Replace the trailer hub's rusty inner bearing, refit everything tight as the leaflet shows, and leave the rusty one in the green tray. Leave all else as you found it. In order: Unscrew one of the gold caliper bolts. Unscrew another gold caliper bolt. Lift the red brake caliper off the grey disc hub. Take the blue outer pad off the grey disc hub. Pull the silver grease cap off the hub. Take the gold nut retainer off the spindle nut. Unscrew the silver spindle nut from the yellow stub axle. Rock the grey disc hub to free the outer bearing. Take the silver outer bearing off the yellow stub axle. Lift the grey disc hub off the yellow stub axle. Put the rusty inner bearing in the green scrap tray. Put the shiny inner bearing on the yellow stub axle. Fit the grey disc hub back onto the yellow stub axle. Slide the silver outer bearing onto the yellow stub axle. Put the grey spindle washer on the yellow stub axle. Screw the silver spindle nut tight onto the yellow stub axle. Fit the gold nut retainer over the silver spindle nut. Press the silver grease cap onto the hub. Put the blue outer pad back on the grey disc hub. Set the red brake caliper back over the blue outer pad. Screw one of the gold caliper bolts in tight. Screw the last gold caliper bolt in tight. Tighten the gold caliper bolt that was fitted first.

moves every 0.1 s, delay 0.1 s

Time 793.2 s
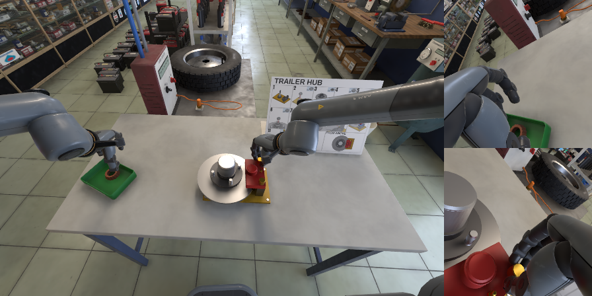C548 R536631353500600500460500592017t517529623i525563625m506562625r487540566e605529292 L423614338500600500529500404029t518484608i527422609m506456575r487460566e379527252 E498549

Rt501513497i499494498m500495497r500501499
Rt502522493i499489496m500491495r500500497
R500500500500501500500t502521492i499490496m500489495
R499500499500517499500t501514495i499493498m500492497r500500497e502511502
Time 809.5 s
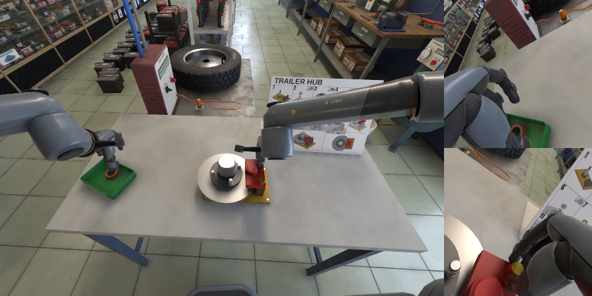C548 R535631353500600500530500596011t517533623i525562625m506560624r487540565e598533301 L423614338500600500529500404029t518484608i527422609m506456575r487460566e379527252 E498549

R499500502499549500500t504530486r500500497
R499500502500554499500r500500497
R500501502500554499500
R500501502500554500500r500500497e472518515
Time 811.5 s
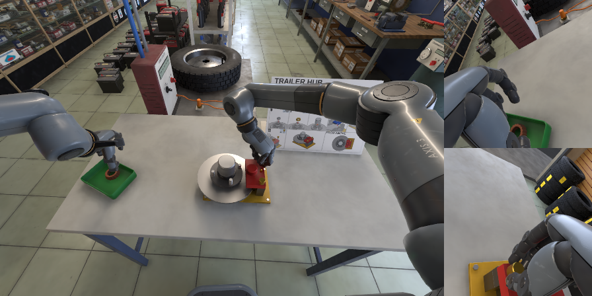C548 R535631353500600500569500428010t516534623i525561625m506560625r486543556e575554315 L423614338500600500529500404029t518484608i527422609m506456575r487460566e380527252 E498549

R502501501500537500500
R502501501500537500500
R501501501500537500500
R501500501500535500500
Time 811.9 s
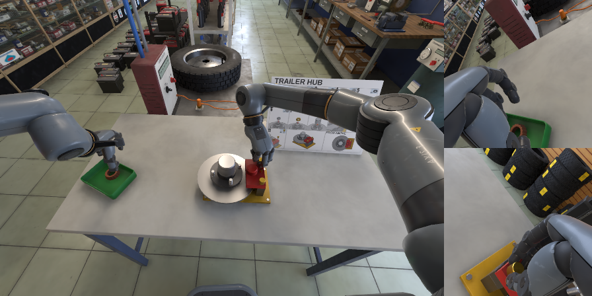C548 R535631353501600500521500402010t516534623i525561625m506560625r486543556e578559313 L423614338500600500529500404029t518484608i527422609m506456575r487460566e380527252 E498549

R501500501500522500500
hold
hold
Rt505522491i499487495m500488494
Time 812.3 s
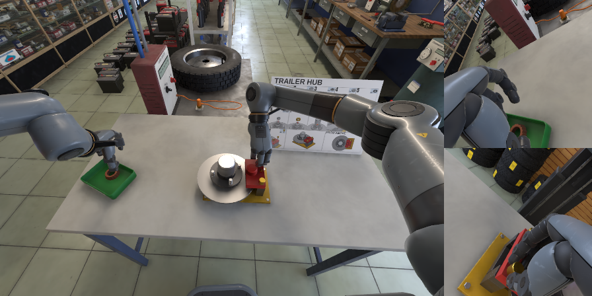C548 R535631353500600499502499400010t516535623i525561625m506560625r486543556e580560312 L423614338500600500529500404029t518484608i527422609m506456575r487460566e380527252 E498549

Rt502508498i500495499m500496499
Rt500499500i500501500m500501500
Rt500499500i500501500m500501500
Rt500498500i500501500m500502500
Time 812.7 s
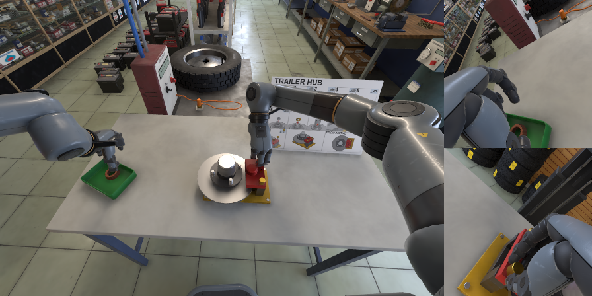C548 R535631353500600500502500400013t516533623i525564625m506562625r486543556e580560312 L423614338500600500529500404029t518484608i527422609m506456575r487460566e379527252 E498549

Rt500498500i500501500m500502500
Rt500495500i500504500m500505500r500499502
Ri500504499m500506499r500499505
Rm500506499r500499505
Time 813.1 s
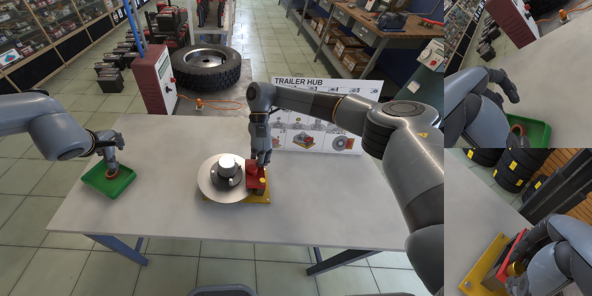C548 R536631353500600500501500400020t516529623i525567625m506564624r487542559e580560312 L423614338500600500529500404029t518484608i527422609m506456575r487460566e380527252 E498549

Rt501499501m500506500r500499506
Ri500499500r500499505
Rm500505501r500499504
Rm500505501
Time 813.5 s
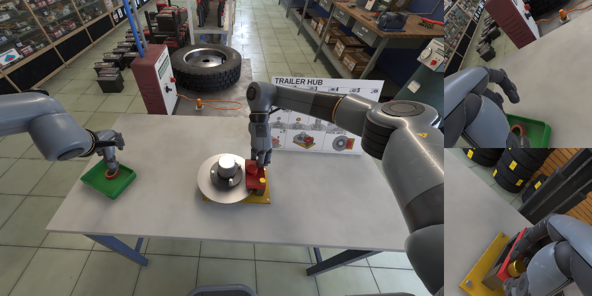C548 R536631353500600500501500400022t517527624i525567624m506566624r487540566e580560312 L423614338500600500529500404029t518484608i527422609m506456575r487460566e379527252 E498549

Rm500505501
hold
R499500499500497500500
R499499500500480500500m500501501
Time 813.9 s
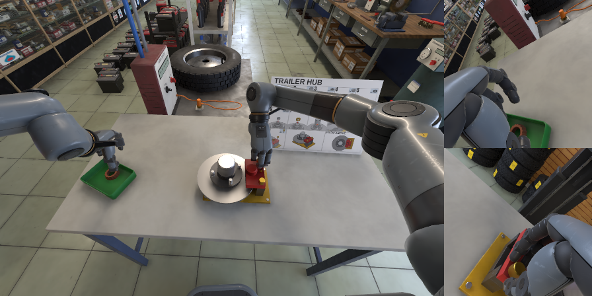C548 R536631353500600500503500400024t517528624i525567624m506569624r487540566e580560312 L423614338500600500529500404029t518484608i527422609m506456575r487460566e379527252 E498549

R499497500501462500500
R498496500501454500500m500499501e486482506
R498496499500453500500m500497500e490481504
R499497499500453500500m500497499e494480502
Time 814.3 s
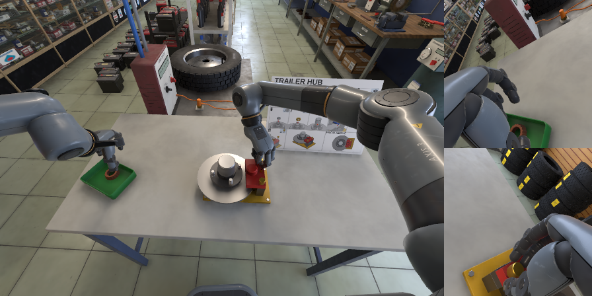C548 R535629353500600500562500422024t517527624i525567624m506569626r487540566e575553314 L423614338500600500529500404029t518484608i527422609m506456575r487460566e380527252 E498549

R500498500500453500500
R500499500500453500500
R500499499500453500500
R500499499501453500500
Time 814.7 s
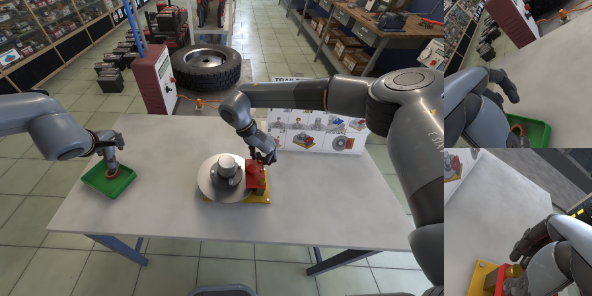C548 R535629353500600500598500482023t517528624i525567624m506567625r487540566e576545313 L423614338500600500529500404029t518484608i527422609m506456575r487460566e379527252 E498549

R499500499501454500500
R499501498500454501500
R500503498500453501500
R501503499500453500500
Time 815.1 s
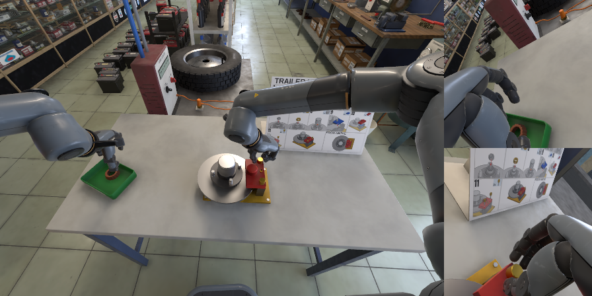C548 R535630353500600500586500551023t517528624i525567624m506567625r487540566e585537310 L423614338500600500529500404029t518484608i527422609m506456575r487460566e380527252 E498549

R501503498500457500500t500504500i500499500m500497500
R500501498501472501500t500506500i500496500m500495500
R500500499501488501500t500506500m500495500
R500500500500496500500t500505500i500496500m500495500
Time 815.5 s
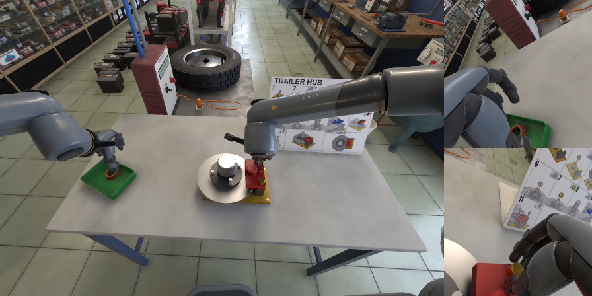C548 R535631353500600501555500583015t517532624i525564624m506563625r487540566e592534305 L423614338500600500529500404029t518484608i527422609m506456575r487460566e379527252 E498549

Rt500500499i500496500m500498500
Rt500506498i500499500m500498499
Rt501513496i500497499m500495498r500500498
Rt502520493i500493497m500492496r500500497
Rt502521493i499492497m500491496r500500497
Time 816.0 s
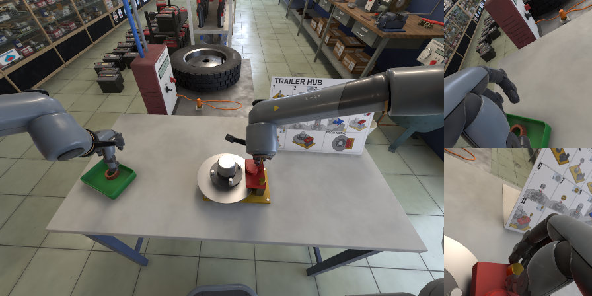C548 R535631353500600500554500584012t517533624i525563624m506562625r487540565e592534305 L423614338500600500529500404029t518484608i527422609m506456575r487460566e379527252 E498549

Rt504531486i499486495m500485493r500500497
Rt507544475i498479491m500478488r500500497
Rt508545473i498478490m500477487r500500497
Ri498478490r500500497
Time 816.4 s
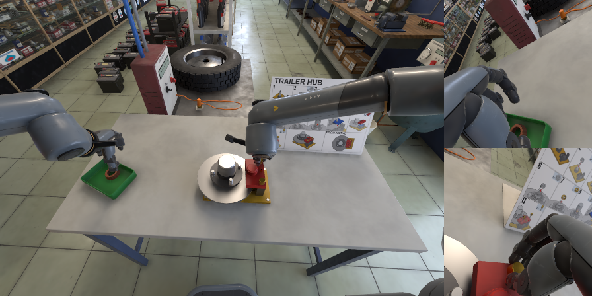C548 R535631352500600500555500584010t516535623i525561624m506561624r487540561e592534305 L423614338500600500529500404029t518484608i527422609m506456575r487460566e380527252 E498549

hold
Rm500476486r500501498
hold
R501500501500508500500
R501500502500521500500r500501499
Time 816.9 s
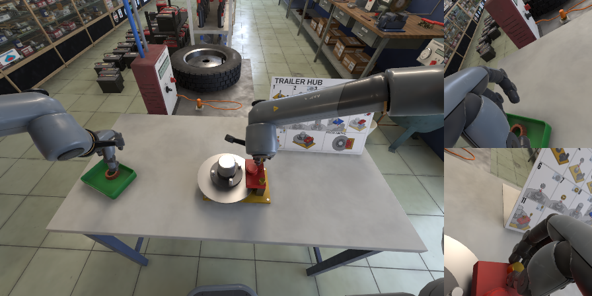C548 R535631352500600500556500583009t516535623i525561624m506561624r487541558e591534306 L423614338500600500529500404029t518484608i527422609m506456575r487460566e380527252 E498549

R501500502499522500500e485504509
R501500501499512500500
R501500501
hold
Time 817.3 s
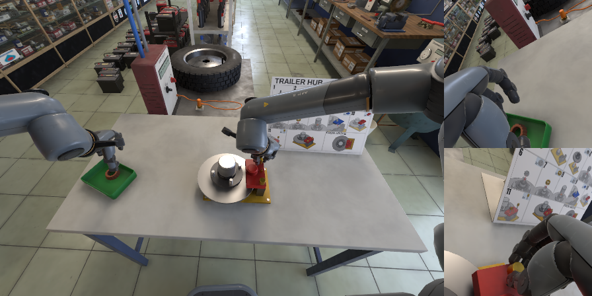C548 R535631352500600500573500568009t516535623i525561624m506561624r487542557e587536308 L423614338500600500529500404029t518484608i527422609m506456575r487460566e380527252 E498549

hold
R501500501500514500500
R501500502500525500500
R501500502500518500500
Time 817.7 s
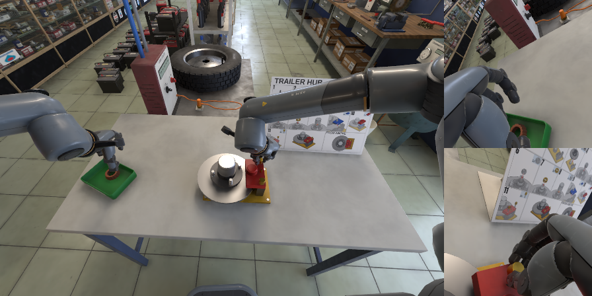C548 R535631353500600500582500557009t516535623i525561624m506561624r487542557e584538310 L423614338500600500529500404029t518484608i527422609m506456575r487460566e380527252 E498549

R501500501500507500500
hold
hold
R502500501500514500500
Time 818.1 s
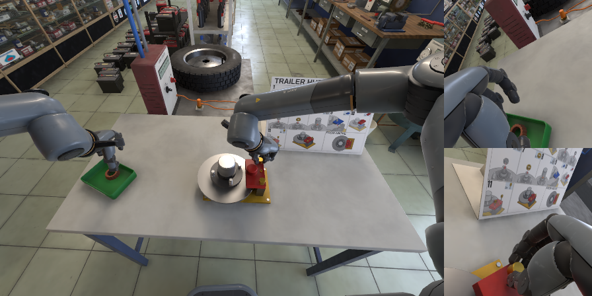C548 R535631353500600500588500548009t516535623i525561624m506561624r487542557e583538310 L423614338500600500529500404029t518484608i527422609m506456575r487460566e380527252 E498549

R502500502500525500500
R502500501500518500500
hold
hold
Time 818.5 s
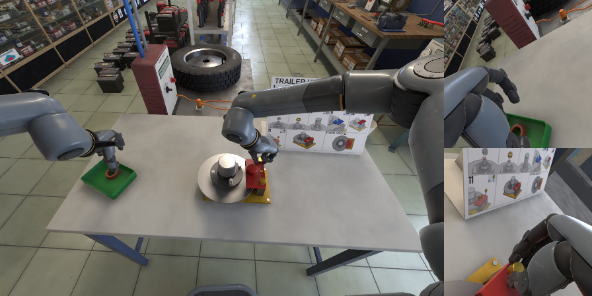C548 R535631353500600500597500526009t515535623i525561624m506561624r487542557e581541312 L423614338500600500529500404029t518484608i527422609m506456575r487460566e380527252 E498549

R502500501500514500500
R502500501500526500500
R502500501500519500500
hold
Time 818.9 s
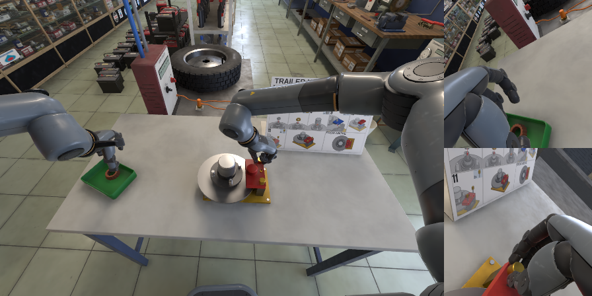C548 R535631353500600500600500504009t515535623i525561624m506561624r487542557e578544313 L423614338500600500529500404029t518484608i527422609m506456575r487460566e380527252 E498549

hold
R502500501500514500500t510545473r500501499
R502500501500525500500
R502500501500519500500
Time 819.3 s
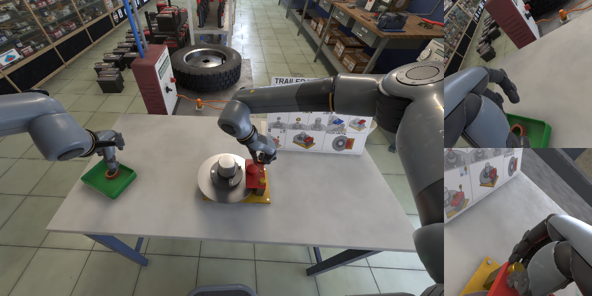C548 R535631353500600500599500488009t515535623i525561624m506561624r486543557e576546314 L423614338500600500529500404029t518484608i527422609m506456575r487460566e380527252 E498549

hold
hold
R502500501500514500500
R502500501500525500500
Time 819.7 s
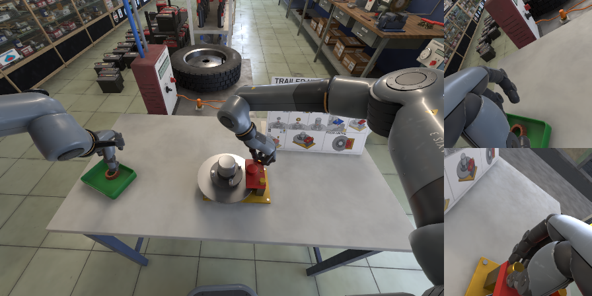C548 R535631353500600500597500475009t516535623i525561624m506561624r486543556e575548314 L423614338500600500529500404029t518484608i527422609m506456575r487460566e380527252 E498549

R502500501500518500500
hold
hold
R502500500501514500500t511544472m500475485
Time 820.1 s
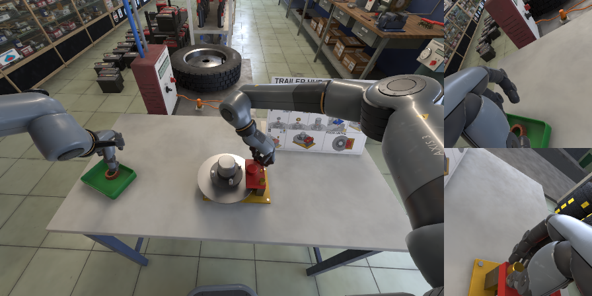C548 R535631353500600500589500455009t516535623i525561624m506561624r486543556e575550314 L423614338500600500529500404029t518484608i527422609m506456575r487460566e380527252 E498549

R502500501500526500500
R502500501500519500500
hold
hold
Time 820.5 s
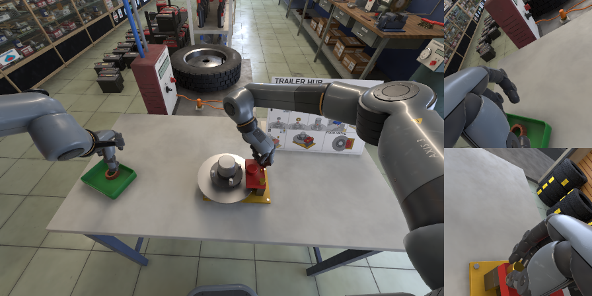C548 R535631353500600500575500434009t517536623i525561624m506561624r486543556e574553314 L423614338500600500529500404029t518484608i527422609m506456575r487460566e380527252 E498549

R502500501500514500500
R502500501500525500500
R502500501500518500500
R502500500500507500500
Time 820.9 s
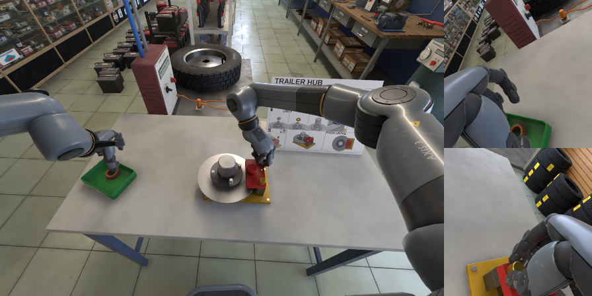C548 R535631353500600500559500420009t517536623i525562624m506561624r486543556e575556314 L423614338500600500529500404029t518484608i527422609m506456575r487460566e380527252 E498549

hold
hold
R502500500501514500500t509543473i498477490
R502500500501525500500
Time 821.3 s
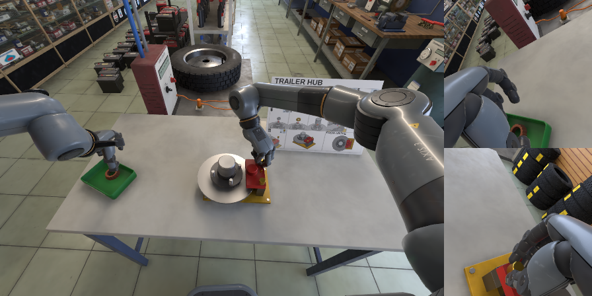C548 R535631353500600500555500416009t518536623i525562624m506561624r486543556e576556314 L423614338500600500529500404029t518484608i527422609m506456575r487460566e380527252 E498549

R502500500500518500500
hold
hold
Rt506535483i499482493m500481490
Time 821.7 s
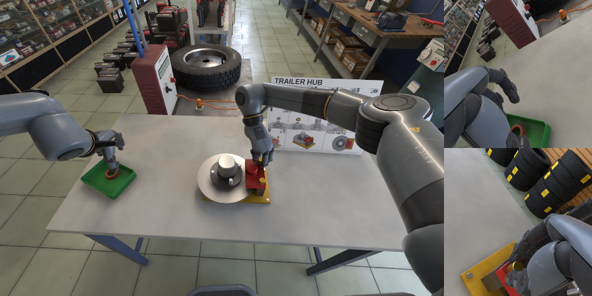C548 R535631353500600500536500407009t518536623i525562624m506561624r486543556e577558313 L423614338500600500529500404029t518484608i527422609m506456575r487460566e380527252 E498549

Rt502513496i499494498m500493497
Rt500499500i500501500m500501500
Rt500499500i500501500
Rt500499500i500502500m500502500
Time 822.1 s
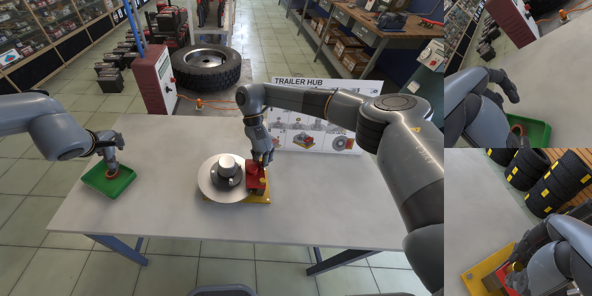C548 R535631353500600500536500407013t517533624i525563624m506563625r486543556e577558313 L423614338500600500529500404029t518484608i527422609m506456575r487460566e380527252 E498549

Rt501499500i500502500m500502500
Rt501495499i500505500m500505500r500499502
Rt500493499r500499505
Rt499495500i500502500m500504500r500499505
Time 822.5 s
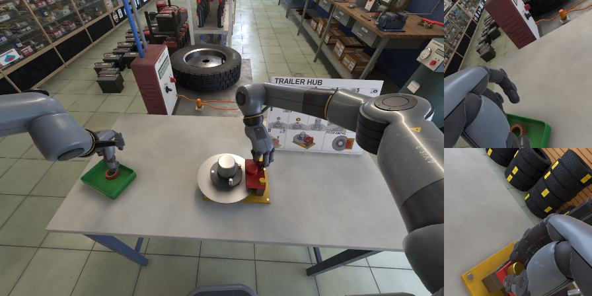C548 R535631353500600500536500407022t518529623i525568624m506567625r487542558e577558313 L423614338500600500529500404029t518484608i527422609m506456575r487460566e379527252 E498549

Rt499498501i500499501m500503500r500499505
Rr500499505
Ri500498500m500501500r500499505
Rm500499500
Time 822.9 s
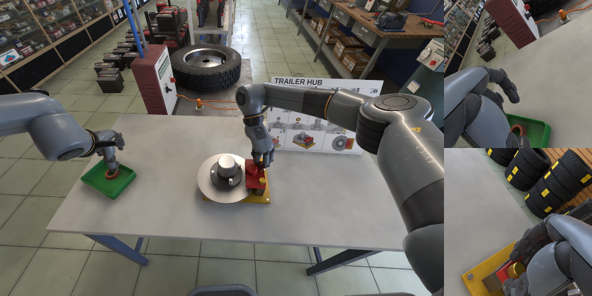C548 R535631353500600500536500407025t517526624i525567625m506569624r487541565e577558313 L423614338500600500529500404029t518484608i527422609m506456575r487460566e379527252 E498549

hold
hold
Rm500499500
hold
R499501500
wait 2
R499499500500481500500
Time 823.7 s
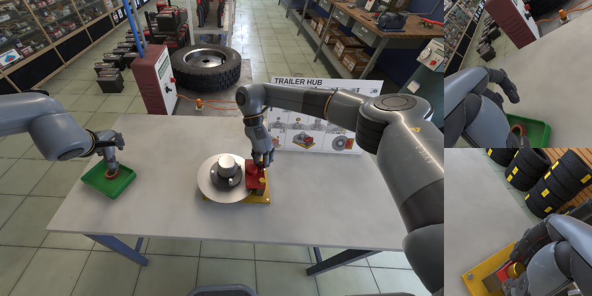C548 R535631353500600500536500407024t517527624i525567625m506568624r487540567e576558313 L423614338500600500529500404029t518484608i527422609m506456575r487460566e379527252 E498549

R498497500500461500500
R498496500501453500500
R499496499501453500500m500499500
R500497499500453500500
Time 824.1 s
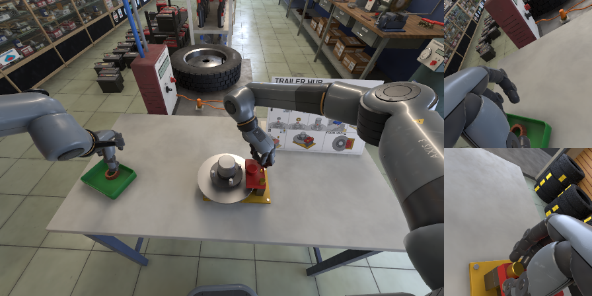C548 R535630353500600501585500447024t517527624i525566625m506568624r487540567e576551314 L423614338500600500529500404029t518484608i527422609m506456575r487460566e380527252 E498549

R500498499500453500500
R500499499500453500500e511477495
R499499499500453500500
R499499499500453501500
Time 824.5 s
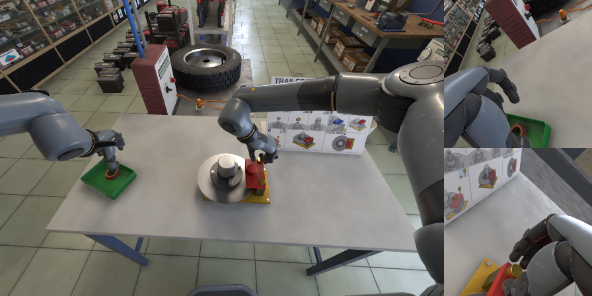C548 R535630353500600500599500517023t517527624i525566625m506567624r487540567e580542312 L423614338500600500529500404029t518484608i527422609m506456575r487460566e379527252 E498549

R500500498500453501500
R501502498501454500500
R501502499501454501500
R500503498500453501500e527487481
